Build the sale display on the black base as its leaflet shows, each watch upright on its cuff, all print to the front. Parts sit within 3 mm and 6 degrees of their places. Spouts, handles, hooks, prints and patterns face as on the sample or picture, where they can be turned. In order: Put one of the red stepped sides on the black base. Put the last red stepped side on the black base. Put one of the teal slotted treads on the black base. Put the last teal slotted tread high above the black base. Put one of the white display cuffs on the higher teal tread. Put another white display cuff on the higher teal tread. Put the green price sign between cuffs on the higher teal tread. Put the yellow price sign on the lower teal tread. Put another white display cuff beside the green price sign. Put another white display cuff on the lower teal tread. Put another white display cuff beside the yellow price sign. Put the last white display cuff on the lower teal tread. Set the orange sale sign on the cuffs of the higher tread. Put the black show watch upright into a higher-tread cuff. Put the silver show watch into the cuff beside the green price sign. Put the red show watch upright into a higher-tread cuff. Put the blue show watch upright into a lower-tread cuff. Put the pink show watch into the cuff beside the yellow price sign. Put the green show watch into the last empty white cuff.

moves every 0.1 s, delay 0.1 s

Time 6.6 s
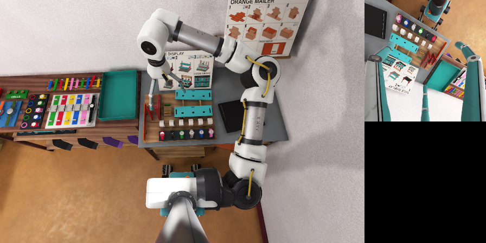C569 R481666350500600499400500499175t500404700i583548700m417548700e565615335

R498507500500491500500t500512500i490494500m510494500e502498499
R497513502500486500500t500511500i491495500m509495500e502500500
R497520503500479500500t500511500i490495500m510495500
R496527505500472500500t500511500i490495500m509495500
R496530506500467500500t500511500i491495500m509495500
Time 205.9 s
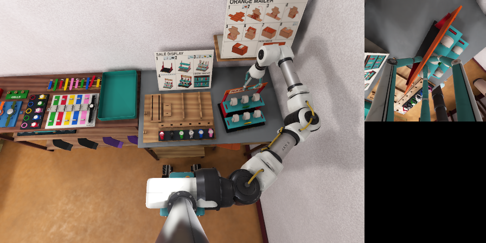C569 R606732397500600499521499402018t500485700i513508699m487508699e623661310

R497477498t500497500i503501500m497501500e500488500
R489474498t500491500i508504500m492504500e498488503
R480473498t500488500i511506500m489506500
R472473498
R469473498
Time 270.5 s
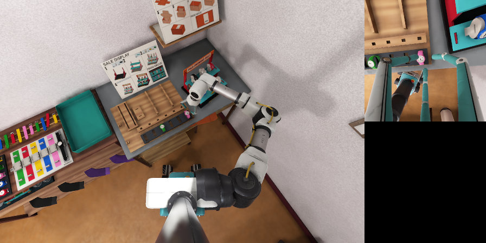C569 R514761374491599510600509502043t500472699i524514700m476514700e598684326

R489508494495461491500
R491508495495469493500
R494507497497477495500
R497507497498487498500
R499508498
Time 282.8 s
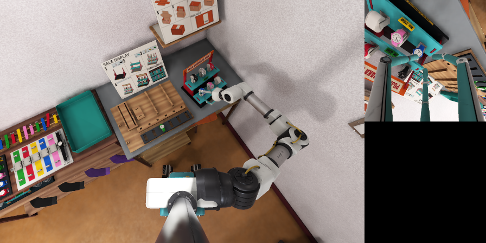C569 R535755394462581544433509426043t500472699i524514699m476514699e625686299

R437500451494485483500e472502535
R436502452493484483500
R435503453493483482500
R433505455492482482500
R432506457492481483500
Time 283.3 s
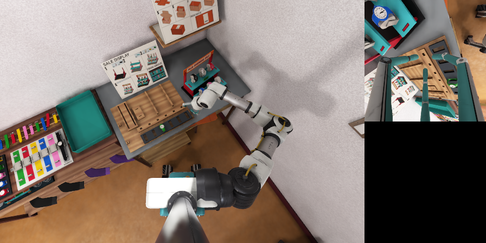C569 R509757373476593529456516412043t500472699i524514699m476514699e608688317

R431507458491481484500
R432508459490481485500e424501540
R433508461490481486500e421501534
R435509463490482487500
R443508468491485489500
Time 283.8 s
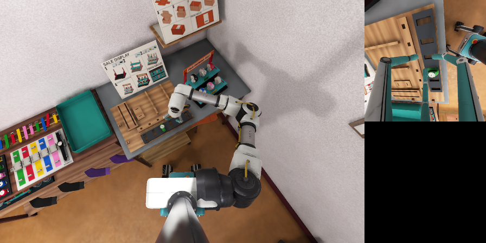C569 R485761356490599512483510402043t500472699i524514699m476514699e582689331

R452508473493488492500
R466506481495491495500
R477506487497494497500
R488507493498497498500
R495508497
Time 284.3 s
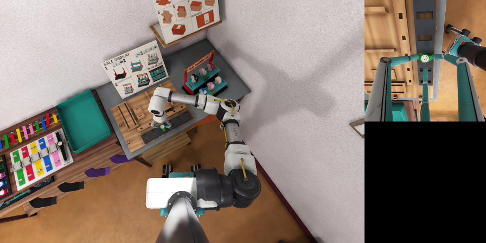C569 R469765346500600502499502400043t500472699i524514699m476514699e559690336

R498506499
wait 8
R499500499
hold
hold
R499504499
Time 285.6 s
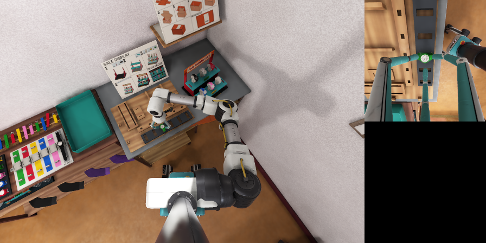C569 R468767346500600501499501400043t500472699i524514699m476514699e557692336

R499508500
R499514500
R499516500
R499515499
R499512499
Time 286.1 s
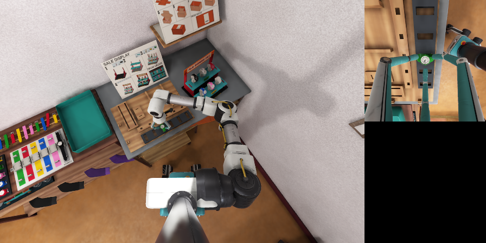C569 R468772346500600501499501400043t500472699i524514699m476514699e556694335

hold
hold
hold
Rt500502500i498499500m501499500
Rt500507500i493496500m506496500
Rt500511500i490494500m509494500
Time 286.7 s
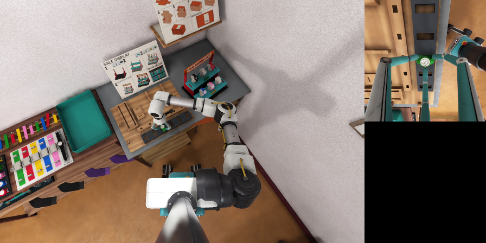C569 R468774346500600501499501400041t500473699i523514699m476514699e556695335

Rt500511500i490494500m509494500
Rt500500499i497499499m502499499
R499500499t500503498i493497497m508495497
Rt500508497i488494495m513492495
Rt500509497i487494495m514492495
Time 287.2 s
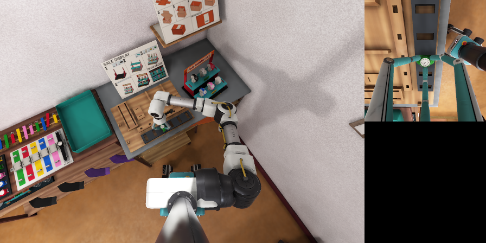C569 R468774346500600501499501400031t500478699i518510700m480511699e556695335

hold
hold
hold
R499494499
R499488499
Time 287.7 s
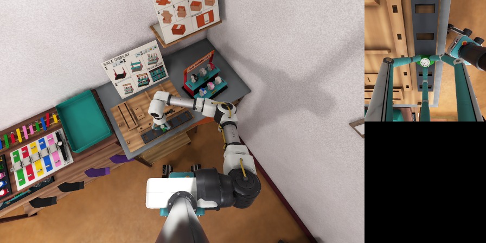C569 R468774346500600501499501400029t500479698i517510699m480511699e556695335

R499481499
R500479499
R503481501501503501500
R508484504501507501500
R516486510502513503500
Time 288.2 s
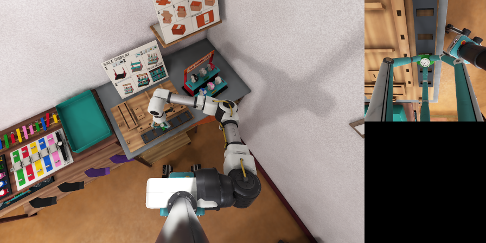C569 R469767347499600502498502400029t500479698i517510699m480511699e557692336

R525485515503520504500
R537483522504528506500i488496496m514492495
R547481526505534507500
R556480530505539509500
R561480533505541511500
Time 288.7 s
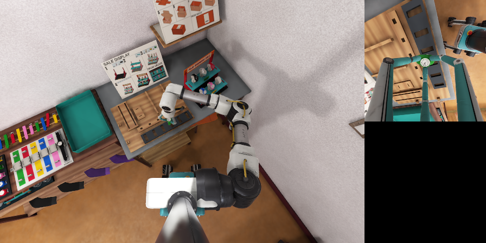C569 R485760357493599510456506410029t500480698i517510699m480511699e578690333

R565480535504542513500
R567481535503542513500
R568482536502541514500
R568483536501541515500
R568485536500540516500
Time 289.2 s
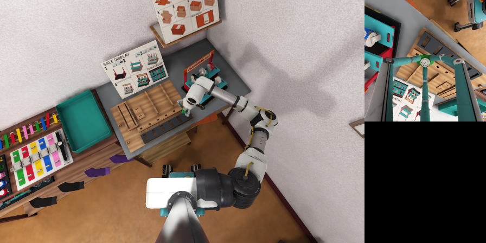C569 R513752374482596522412494454029t500480698i517510699m480511699e605689319

R569486537500540517500e549493459
R569488538499540518500e544492459
R568489538498540520500
R567492539497539521500
R566493540497539522500
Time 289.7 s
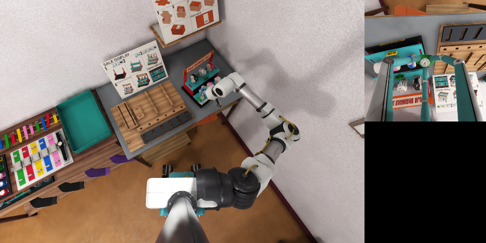C569 R542747391472590533406467511029t500480698i517510699m480511699e622687302

R564496540496538522500
R561497541495537523500
R558500542495536524500
R556504544494536525500
R551508546493536526500t499507499
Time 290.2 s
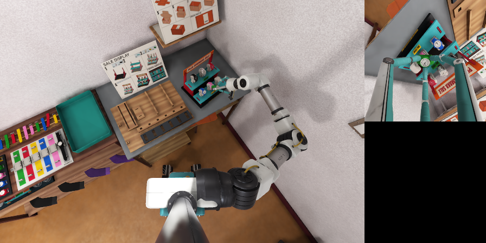C569 R568746411463582544443443559029t500480698i517510699m480511699e626689295

R545513548492534526500
R533520548493530524500
R522526546494525521500
R506529539496517514500
R494528530498510508500
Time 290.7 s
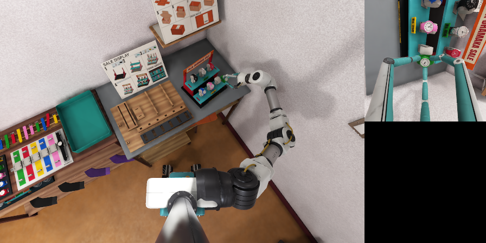C569 R582755431456573552494440580029t500479699i517510699m480511699e615697304

R488522520t499507498i489496497
R489515512
R493507505
R496502501t499505499i492497498m513494496
Rt499504499i494498498m511495496
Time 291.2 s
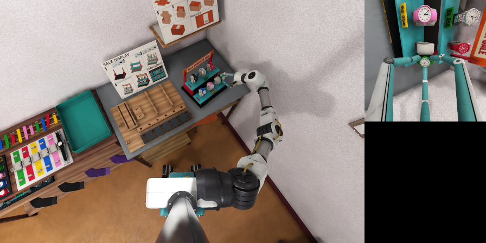C569 R579762437457572553499440580029t500479699i517510699m480511699e609699309

Rm512494496
Ri493498498m511494496
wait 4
R499497499
hold
hold
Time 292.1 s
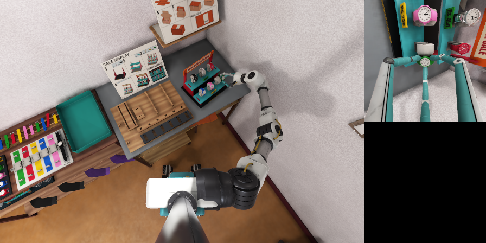C569 R579762437457572554498440580030t500479699i518510699m481511699e609699309

R499498498
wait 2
R498498498
R496499497500499500500
R494499495
R492499493
R490498491
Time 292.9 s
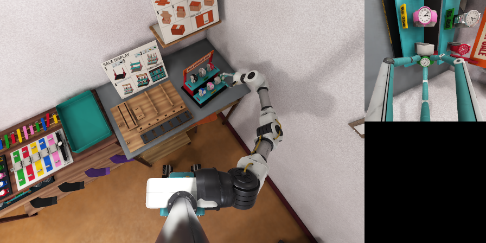C569 R578762437456572553498440580030t500479699i518510699m481511699e609700308

R489498490
R489497490
R490498491
R491499492
R492499493
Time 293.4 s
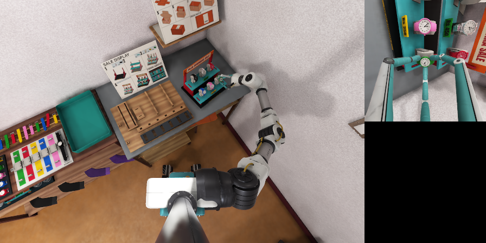C569 R574762434456573553498440580030t500479699i518510699m481511699e611700306

Ri493499498m511493496
hold
hold
hold
hold
Rt500502499i496500499m505497498
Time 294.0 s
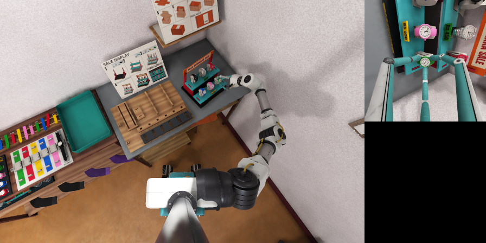C569 R572762432456573553498440580030t500479699i518510699m481511698e612701304

Rt500501500i500500501m500500501
Rt500499500i501501500m499500500
Rt500498500i502501500m499501500
Rt500497500i502501499m499501499
Rt500497500i502501500m499501500
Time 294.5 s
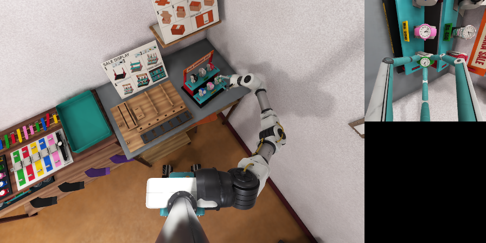C569 R572762432456572553498440580035t500476699i520512699m479512699e612701304

Ri503501500
Rt500498500i502501500
Ri502501500m499501500
hold
Rt500499501
Rm499500501
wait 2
R501496497
R503492494
R507485489
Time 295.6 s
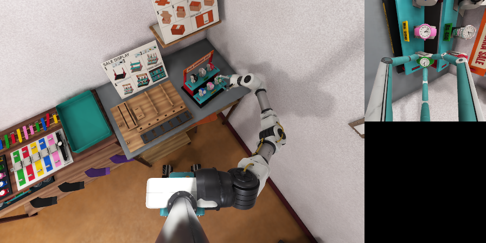C569 R573762432456573553498440580041t500473700i523513699m476514700e613700304

R509478484t500498500i502502501m498501500
R509471478t500492500i507505501m493504500
R506466474t500491499i508505500
R501465474t500494500m495503500
R497467478t500498500
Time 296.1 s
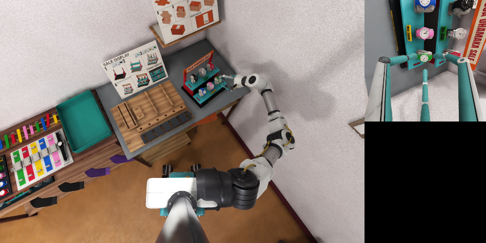C569 R576752424456572553498440580057t500464699i530518700m470517700e622695296

R495474485
R496481491
R497489495
R498494498
hold
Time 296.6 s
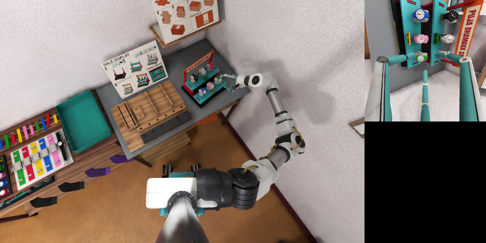C569 R575743419456573553498440580059t500463700i532518699m469518700e626692293

hold
hold
R501496496t500498500i502501500m497502500
R503492493t500493500i507504500m493504500
R508486487t500493500
R512481482i504502500
